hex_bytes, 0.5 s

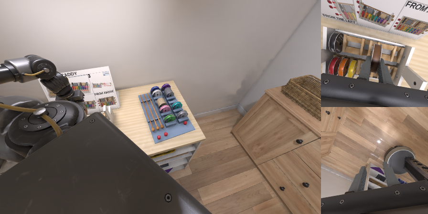R 572 393 -39, 0 100 0, -49 0 -87, 40. L -464 538 447, -4 99 13, 96 0 27, 18. Base. Head 40 50. Camera 706, 0 77 64, 100 0 0

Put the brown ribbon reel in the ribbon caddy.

800800800800800800A2979D7F2AAA800800800E9A800800800800800
